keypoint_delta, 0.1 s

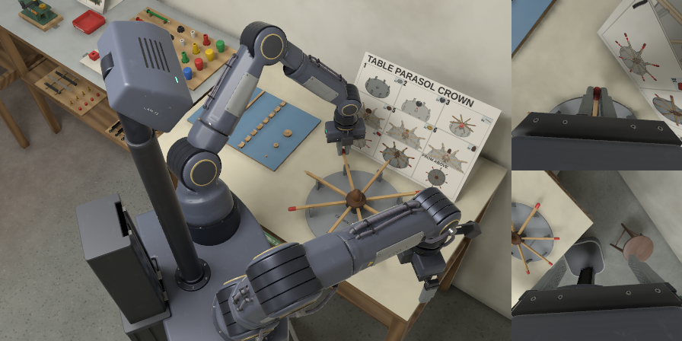R 243 1032 501, 0 100 0, 20 0 -98, 110. L 165 1302 1043, 0 100 1, 100 0 10, 11. Base. Camera 1364, -6 80 60, 100 8 0

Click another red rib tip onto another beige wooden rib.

R500500499 L500501502515500500485499497 B500500500
